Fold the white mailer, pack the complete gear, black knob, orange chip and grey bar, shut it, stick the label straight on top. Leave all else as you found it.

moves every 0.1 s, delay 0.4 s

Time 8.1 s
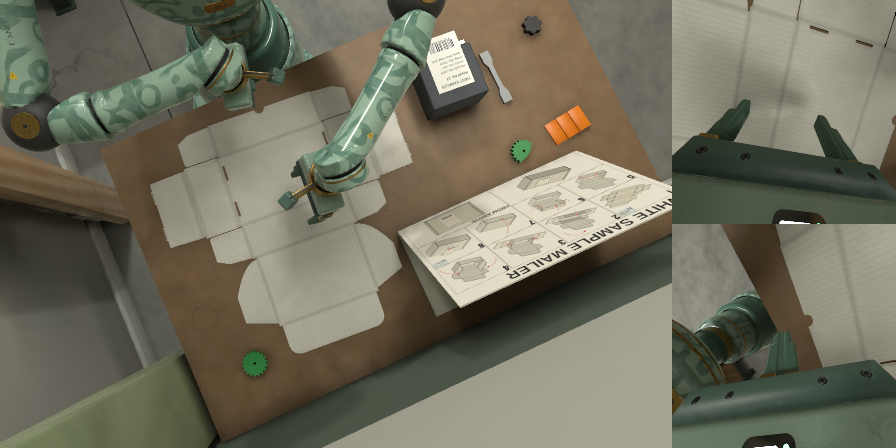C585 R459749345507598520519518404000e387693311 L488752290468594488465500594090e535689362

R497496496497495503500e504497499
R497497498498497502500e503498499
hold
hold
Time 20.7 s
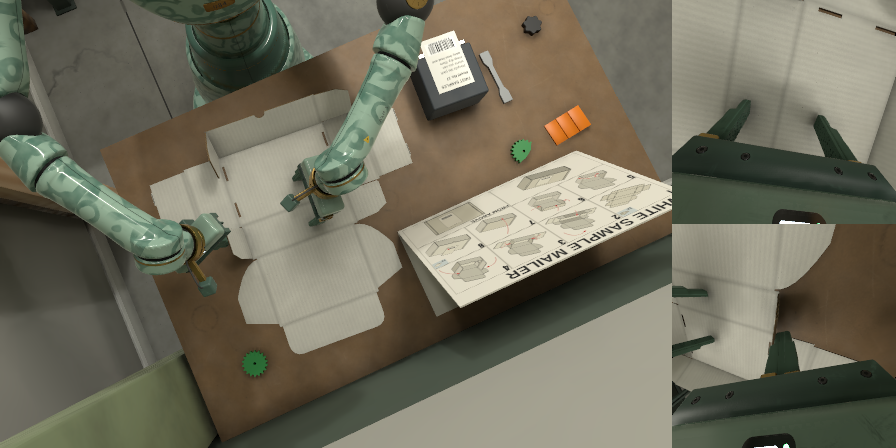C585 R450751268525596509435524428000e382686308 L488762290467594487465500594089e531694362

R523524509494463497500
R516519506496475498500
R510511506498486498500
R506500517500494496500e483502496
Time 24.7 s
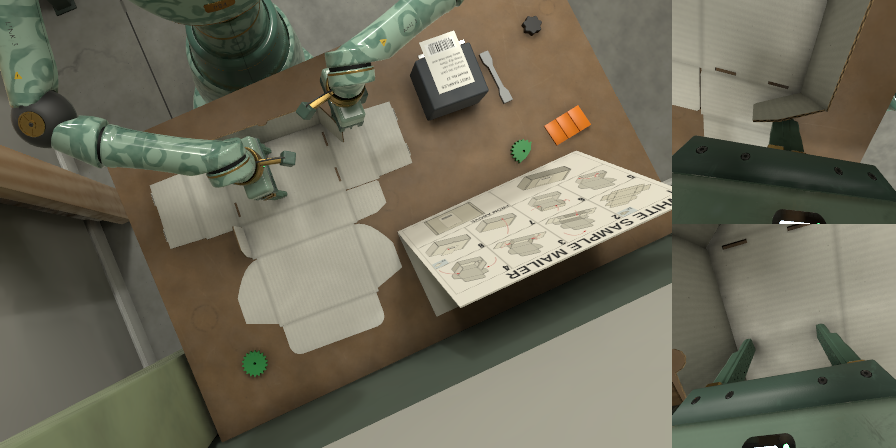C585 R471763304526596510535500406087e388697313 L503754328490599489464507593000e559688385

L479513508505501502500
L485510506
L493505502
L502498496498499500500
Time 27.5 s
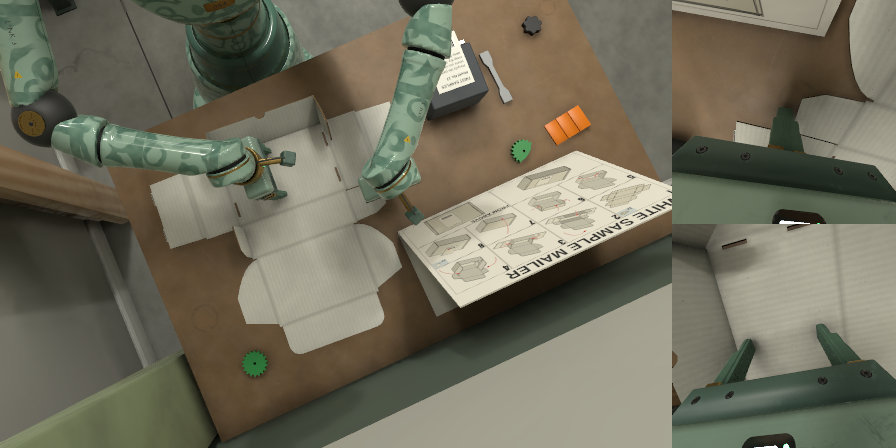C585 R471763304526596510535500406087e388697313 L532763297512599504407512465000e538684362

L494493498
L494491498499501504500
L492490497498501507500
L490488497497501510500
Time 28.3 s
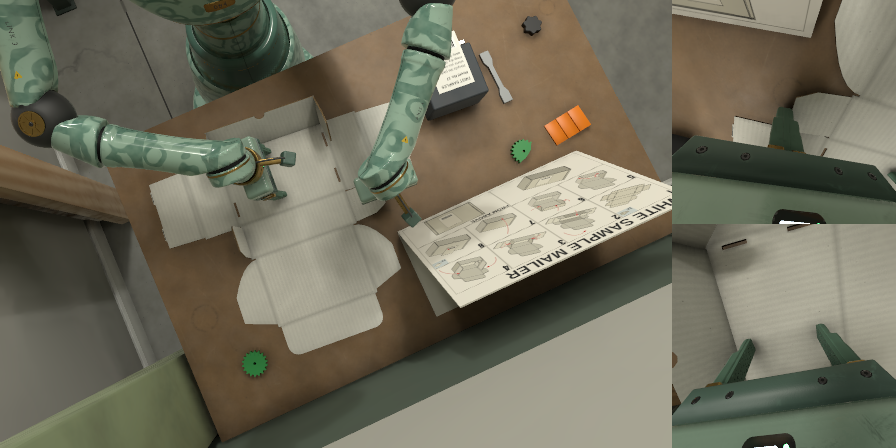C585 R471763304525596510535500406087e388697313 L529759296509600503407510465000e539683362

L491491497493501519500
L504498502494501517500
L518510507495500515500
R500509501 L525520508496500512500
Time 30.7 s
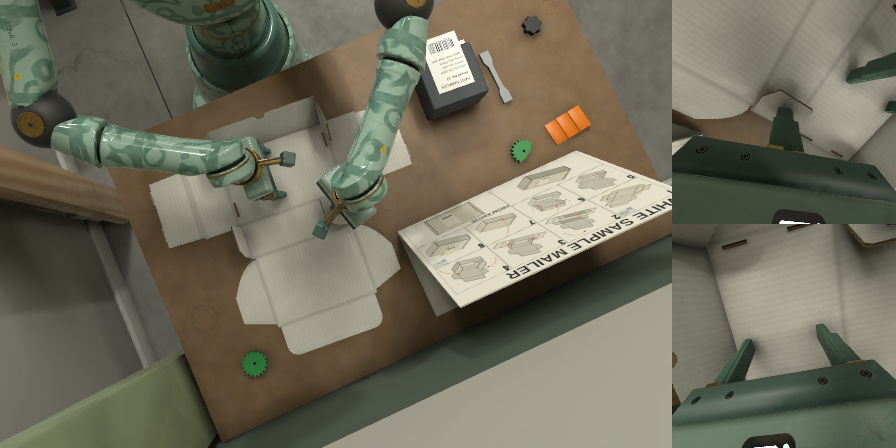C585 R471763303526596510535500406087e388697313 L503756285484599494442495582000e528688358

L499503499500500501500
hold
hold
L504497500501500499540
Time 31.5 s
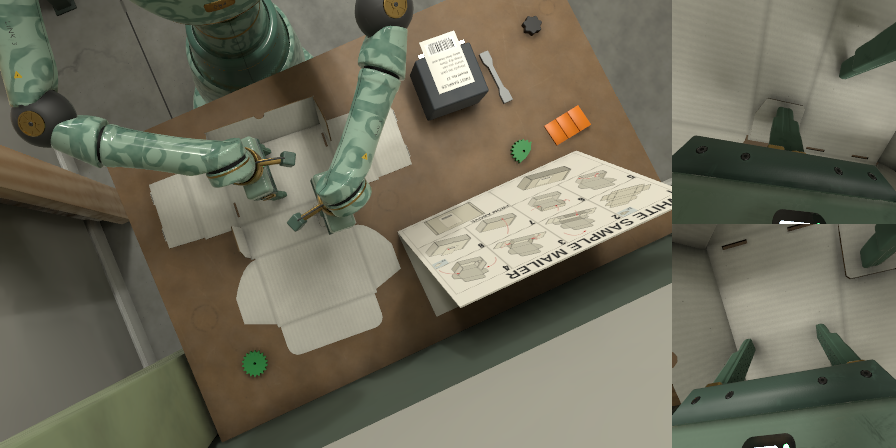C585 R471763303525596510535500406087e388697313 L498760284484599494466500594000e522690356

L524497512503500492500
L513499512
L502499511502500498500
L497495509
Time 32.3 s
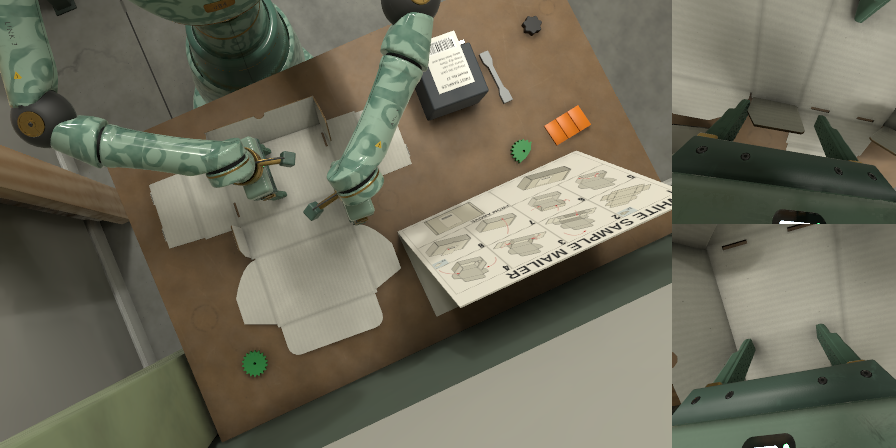C585 R471763304526596510535500406087e388697313 L511755291500600500466500594091e533686359

L489480527508501503500
L488487530507500503500
R500508499 L489495531506500503500
R500503500 L490501528505500502500
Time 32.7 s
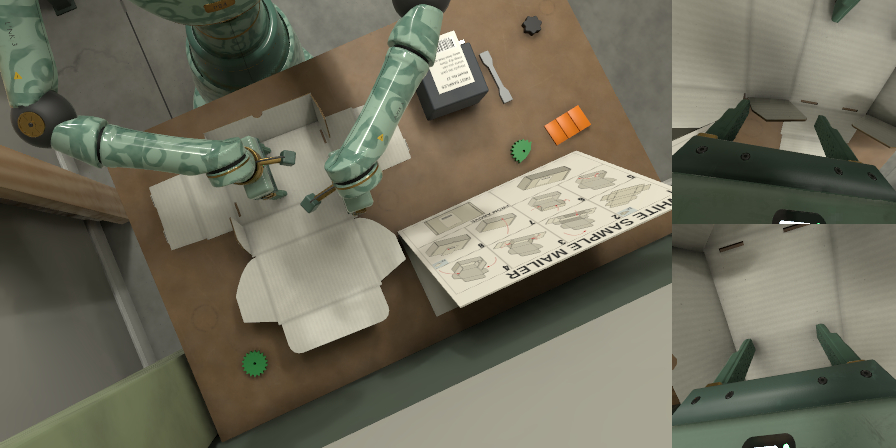C585 R471763304525596510536500407087e388697313 L509749296499600505465495594091e536683360

R500496500 L491506523505500502500
R500484500 L494506515
R500474500
R500480500
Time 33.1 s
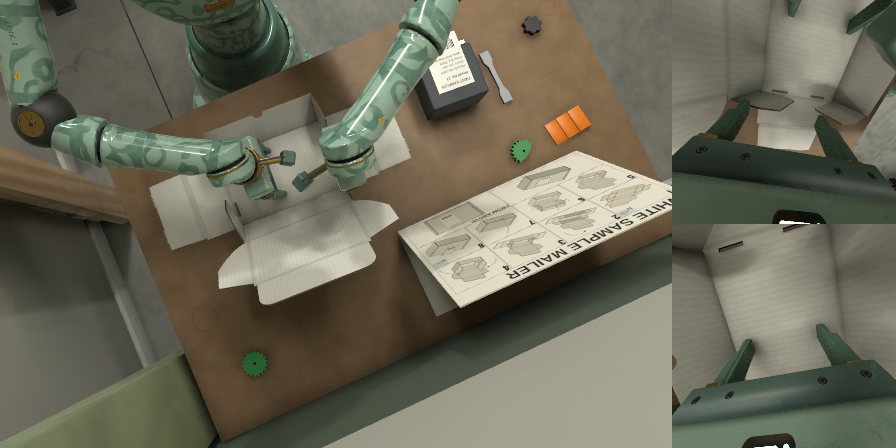C585 R471763304526596510536500407087e388697313 L505742307496599512466487593091e543679364

R500493500
hold
hold
R496482511501499498460
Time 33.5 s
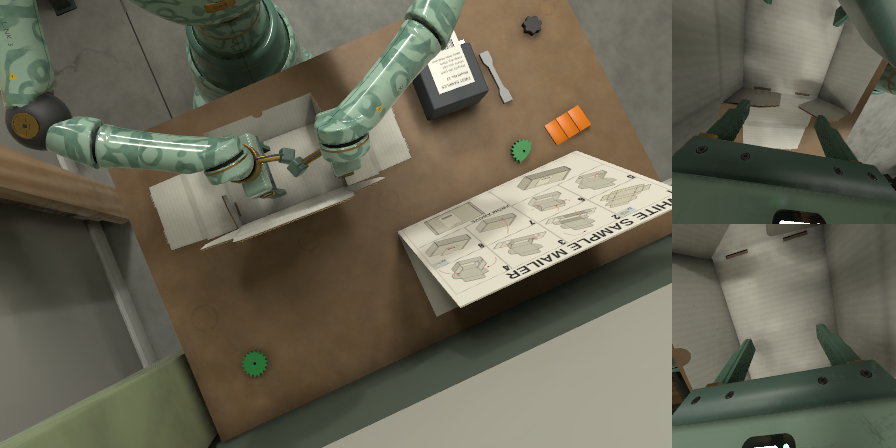C585 R471757304526596509535500406087e387694311 L503743313495599514466485593090e545680366

R491466523502498495460
R489467534500499494460
R490478541498500495460
R492488546496501497460
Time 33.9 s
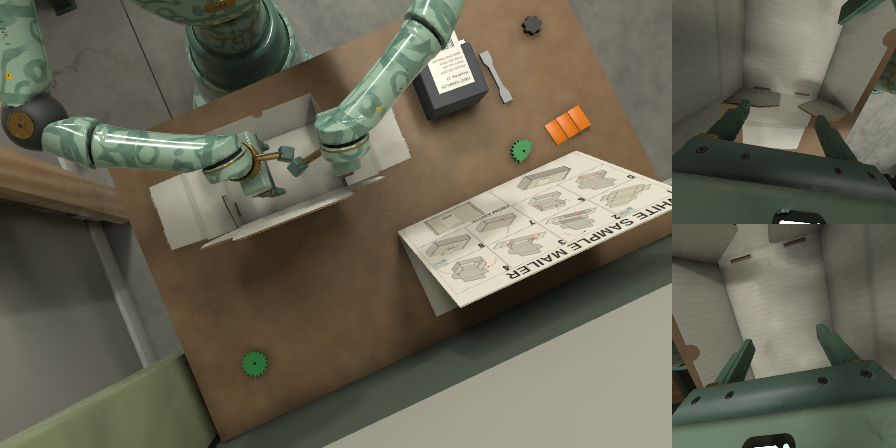C585 R471755304526596509535500406087e387693311 L503743313494599515466484593090e545680366

R493496548495502498485
R494504546495502498500
R495512539496502498500
R499527520497501498500
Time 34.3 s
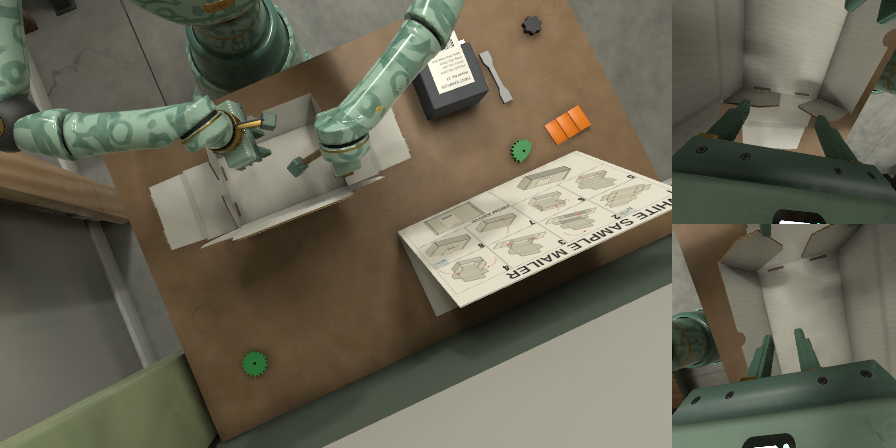C585 R467743317533594509536496407015e377690309 L503743313495599515466484593090e545680366

R503537499
R508520486
R512496480 L499505502501500500500
R513488480 L497509507497499499500
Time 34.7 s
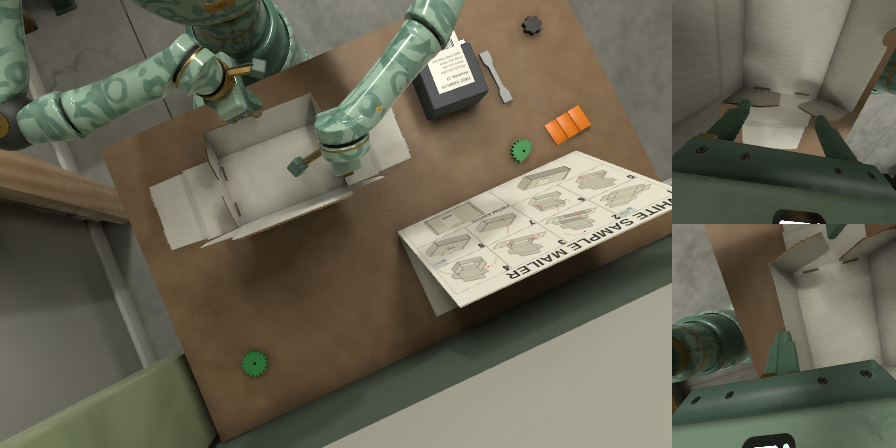C585 R464744335536593501533488406000e377693311 L503743313494599515466484593090e545680366

R511492484 L495513513494497498500
R507496491 L496515513492497497500
R503498496 L498514509492499497500
R501499499500500500500 L499511505496500498500
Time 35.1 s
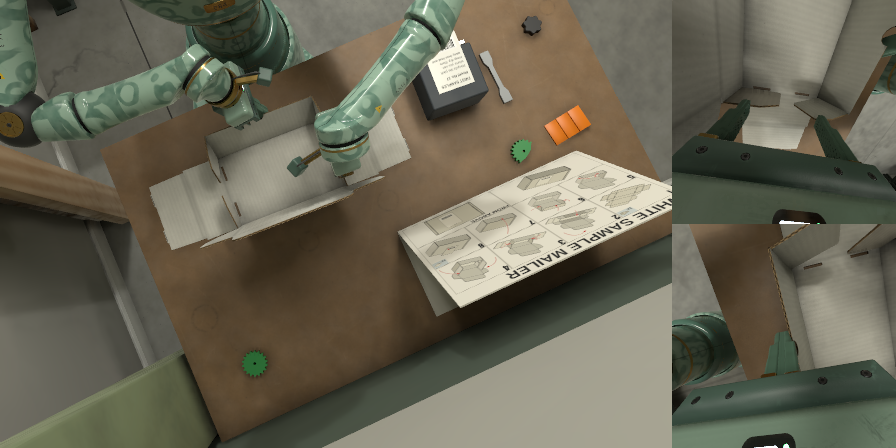C585 R467752332537593499533487406000e378697313 L503743313495599514466485593090e546680366

R497500499
R477500498500500503500 L499511504
R455499497500501505500
R445499494502506507500
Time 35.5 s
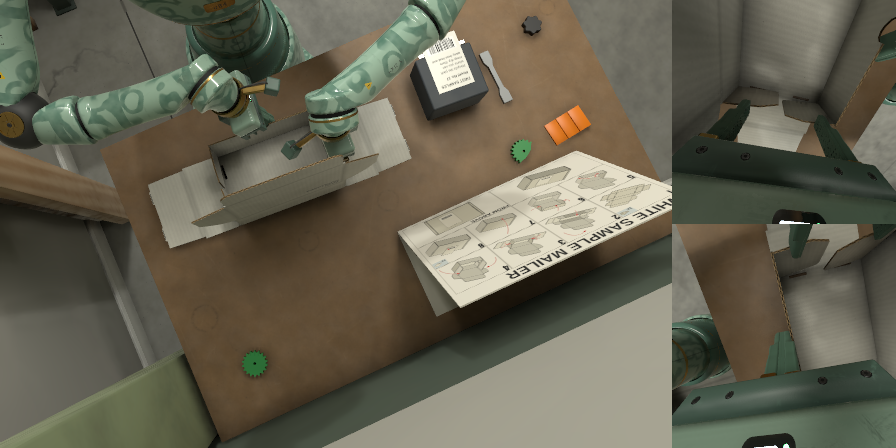C585 R470749328537593500533487406000e380695312 L501745317500600500463500593090e550682371

R444501490504513509500
R446504484507525512500
R448505478509536514500
R452506470508541513500
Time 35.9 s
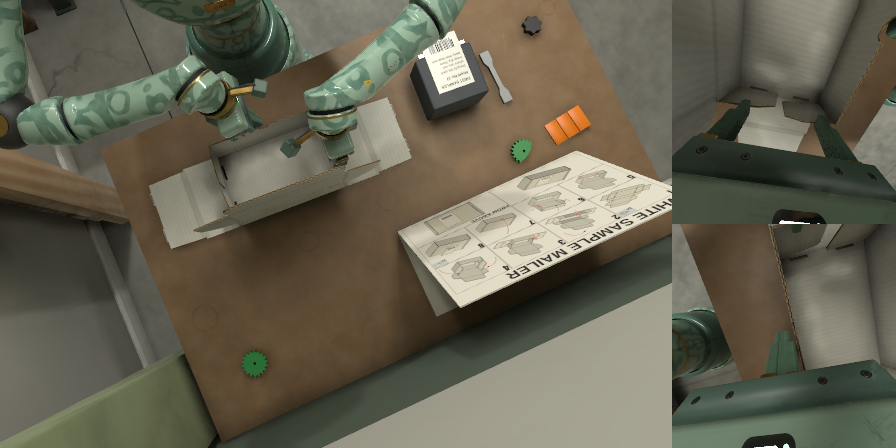C585 R461749327533594500533488406000e372693311 L501745317500600500463499593090e550682371

R456507464506542512500
R462507459504539510500
R467506455501537509500
R471505452498535508500
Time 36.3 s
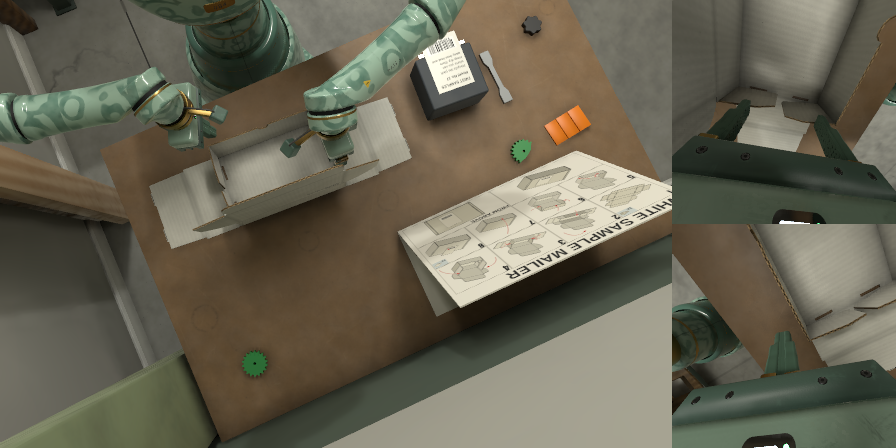C585 R438750320518598500500499400000e357687313 L501745317499600501463499593090e550682371

R473506451497533508500
R474506450497532507500
R477507453496531506500
R484514467497522505500
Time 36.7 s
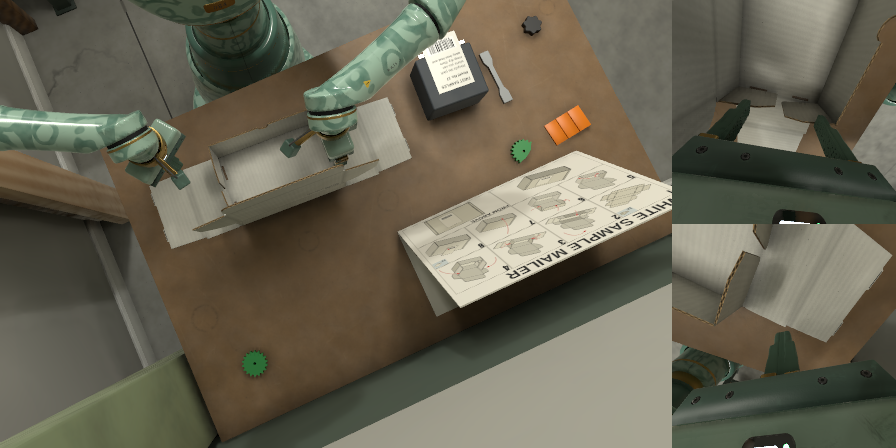C585 R421753303503600499445501417000e350682314 L501745317500600501463499593090e550682371

R493522483498512503500
R499521494499505501500
R502515499
R502508500
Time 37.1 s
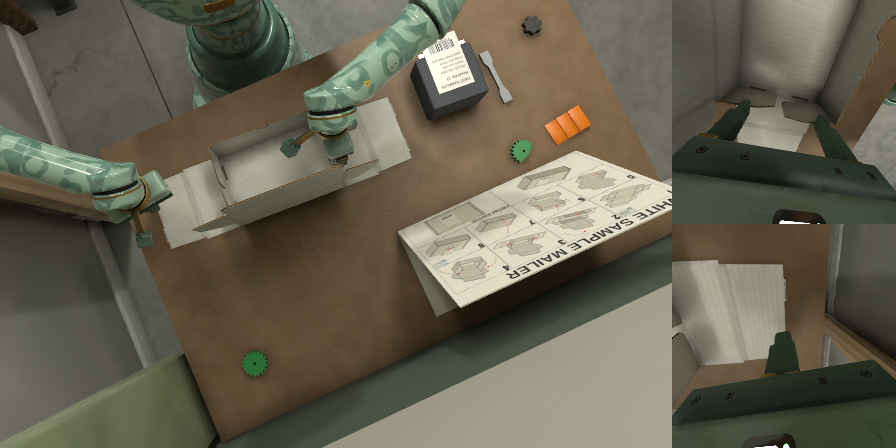C585 R410756282492600496413491452000e352681313 L501745317500600501463499593090e550681371

hold
R501505500
hold
R502505501 L500511502499500499490
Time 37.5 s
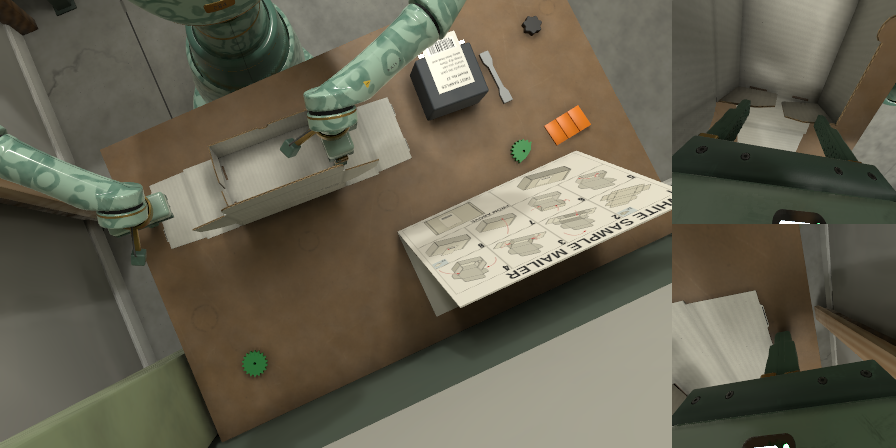C585 R408763278489599496408488463000e355684313 L501745317500600501463499593090e550681370

R507503504
R513501507500500500500
R513500507
R507499504
R505497504
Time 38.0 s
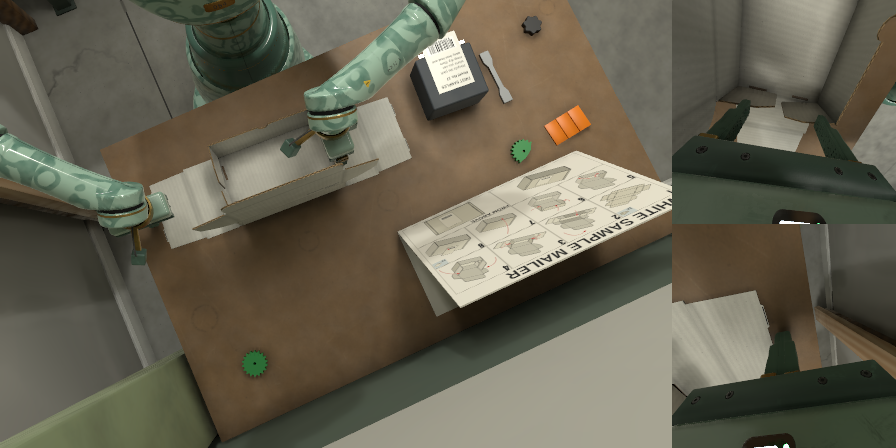C585 R408763278489599496408488463000e355684313 L501745317500600501463499593090e550681370

R505495503
R505492503
R506489503502499497500
R508486504503499492500
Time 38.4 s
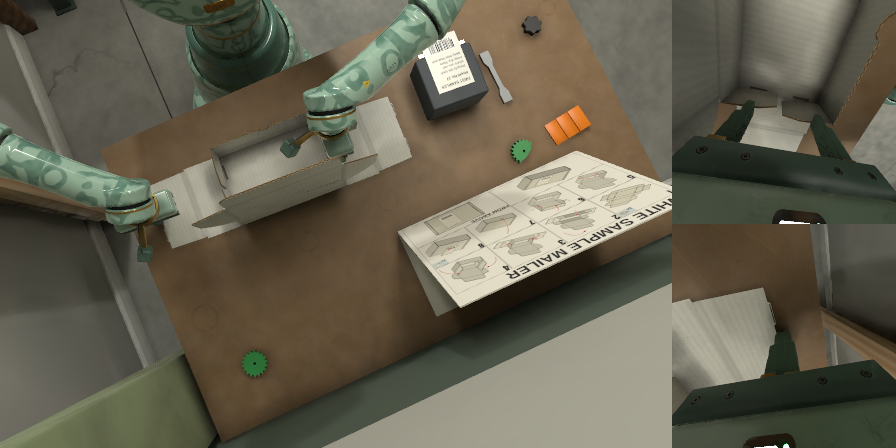C585 R410763279488599495408487464000e357684312 L501746317500600501463499593079e550682370

R510483504505500487500
R514481506506500485500
R518479507506499484500
R523480509507499483500
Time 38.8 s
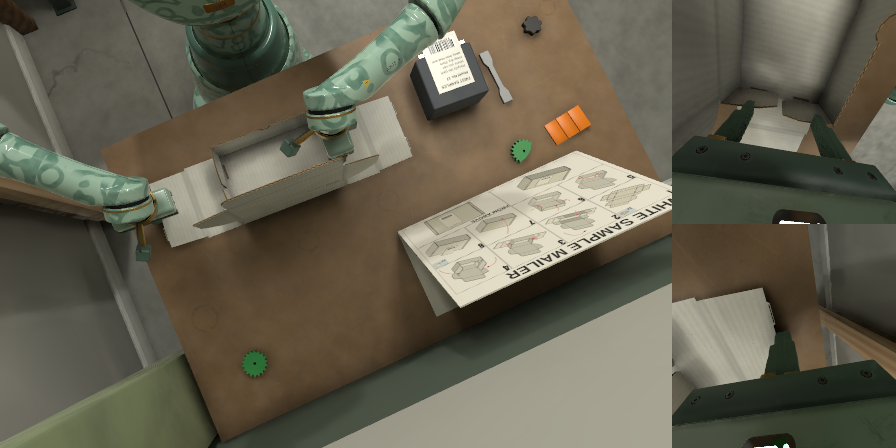C585 R411760279489599496408488463000e356683312 L501746318501600501463500593079e550682371

R524484510507499483500
R510490505506499484500
R492497498506499486500
R476509491505500487500
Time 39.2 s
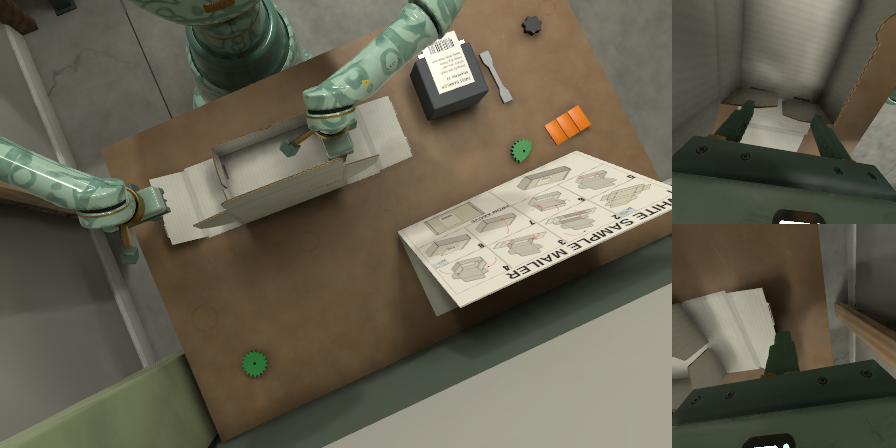C585 R414752281507600503407508464000e350681314 L501746318501600500463500593079e550682371

R469522488504500489500
R475531490502500493500
R488533495
R503522501500500500500
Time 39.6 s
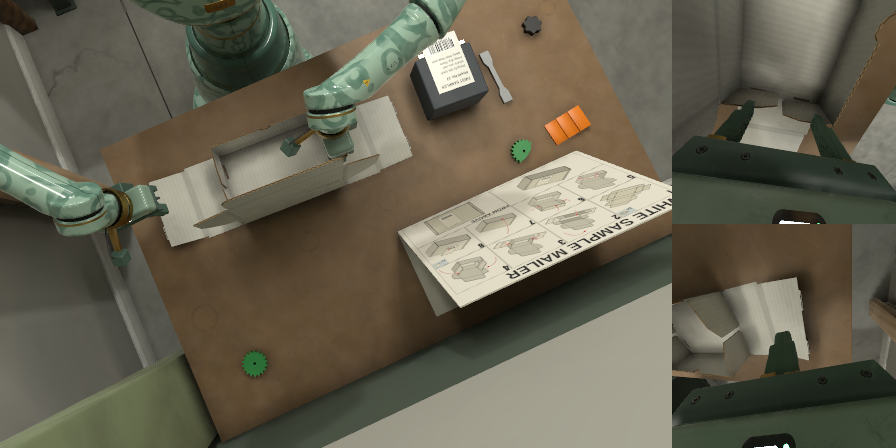C585 R418748282529595512412531465000e344681317 L501746318500600500463500593079e550682371

R514508505
R517495506500500500500
R516488506501500498500
R516486506502500495500
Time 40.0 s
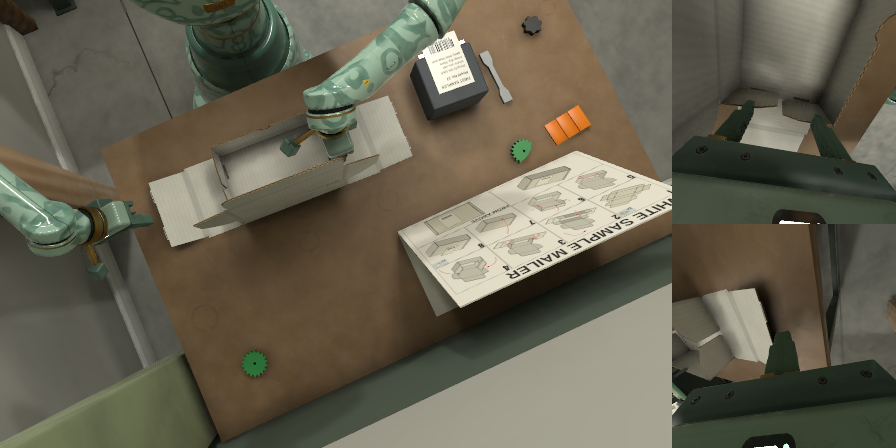C585 R408759278539591516416542466000e341687321 L501746318501600500463500593079e550682371

R521490508503500493500
R523492509502500495500
R522491509
R522486509498500505500
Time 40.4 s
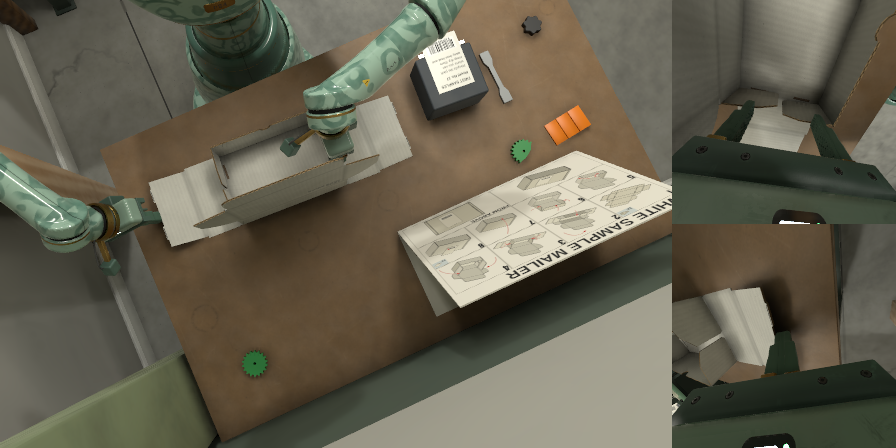C585 R413759280540590516416543467000e343687320 L501746318501600500463500593079e550682371

R522482509496500511500
R526477510494499516500e523480480
R526474511493499520500
R529473511492500522500
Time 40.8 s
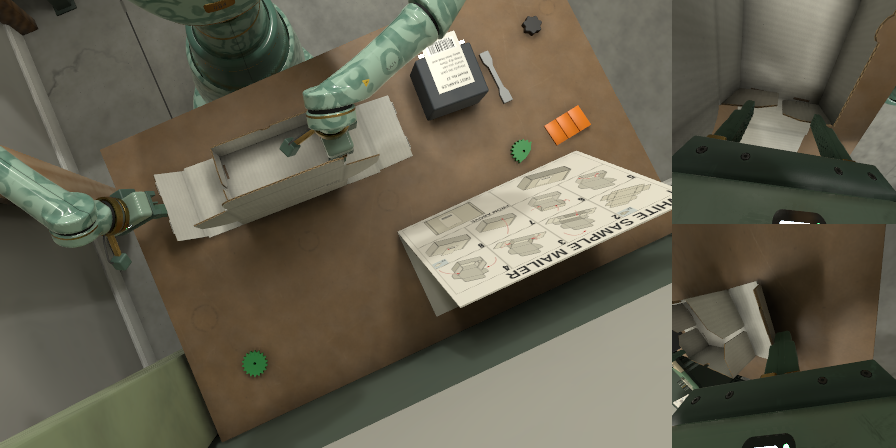C585 R422755284546587518419549468000e344688319 L501746318501600500463500593079e550682371

R528476511492500521500
R519485507494500513500
hold
hold
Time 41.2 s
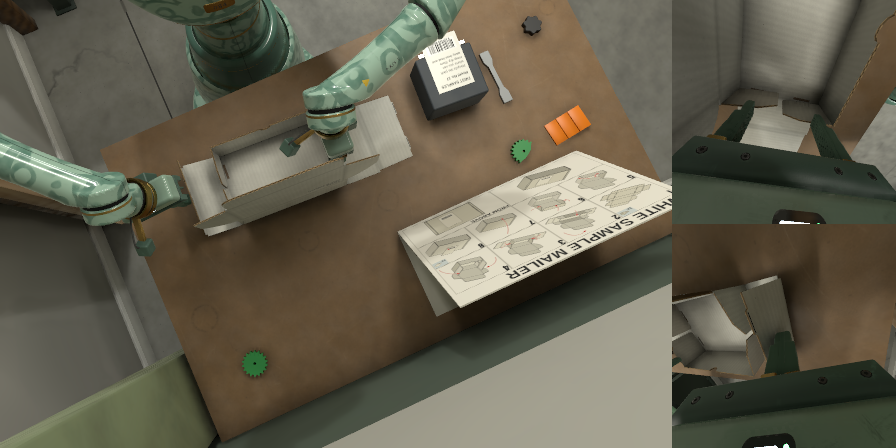C585 R431745288526596510411528464000e353680312 L501746318501600500463500593079e550682371

hold
R501500500
R503498502497500501540
R509492507488500501540
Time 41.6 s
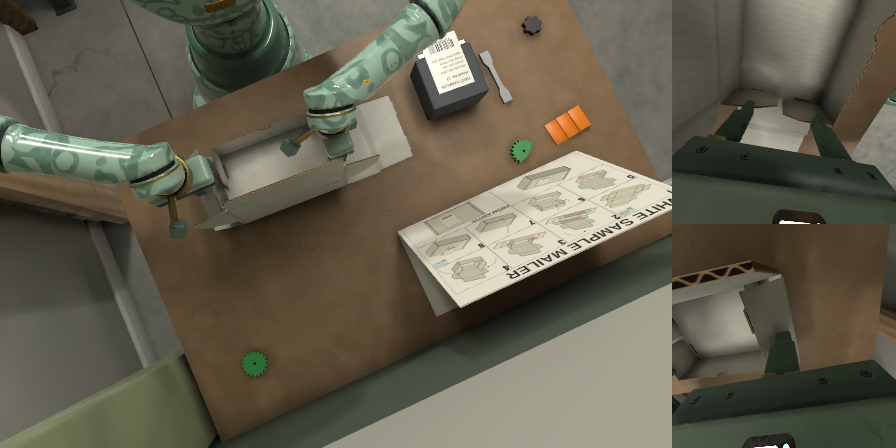C585 R439739291507600502407507463000e366674306 L501746318500600500463500593079e550682371

R516490511480500499540
R523498510479500496500
R525510507482500494500
R521519503485500494500
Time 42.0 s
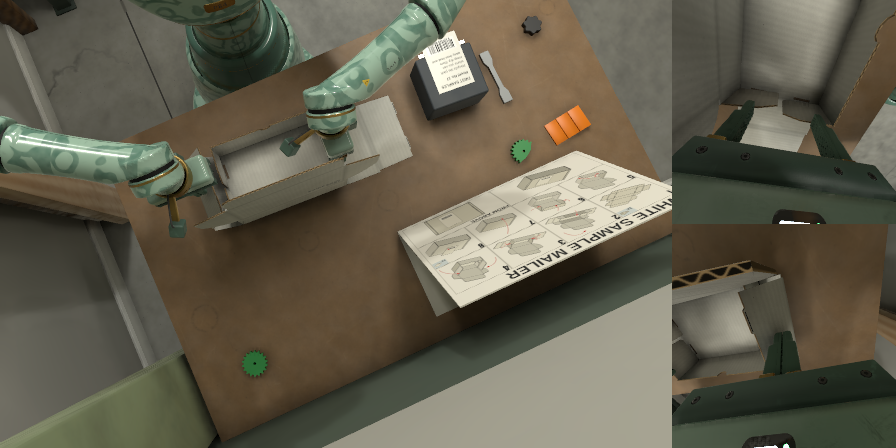C585 R439738291506600500407506463016e366673306 L501746318501600500463500593079e550682371

R515524499487500495500
R509528496488500495500
R505530495490500495500
R501530494492500496500
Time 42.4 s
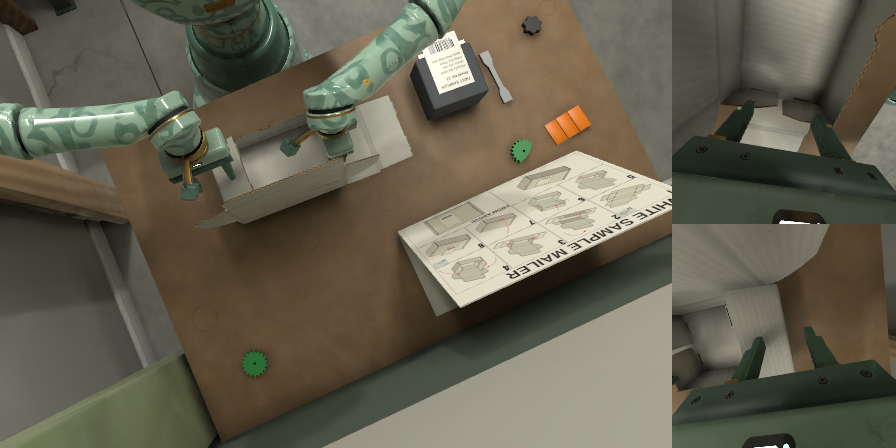C585 R448738295511596472407500463056e371674306 L501746318500600500463500593079e550682371

R497527493494500498500
R493519493
R491510494499500500500
hold
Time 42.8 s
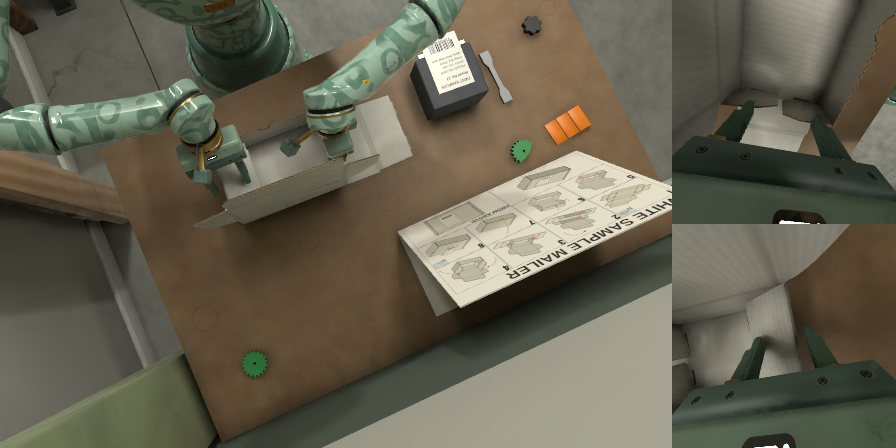C585 R452749294518588456407500463056e373684308 L501746318500600500463500593079e550682371

hold
R498500499500500501460 L500507501
R497500499500500501460 L500506501
R497500499499500500460 L500505501
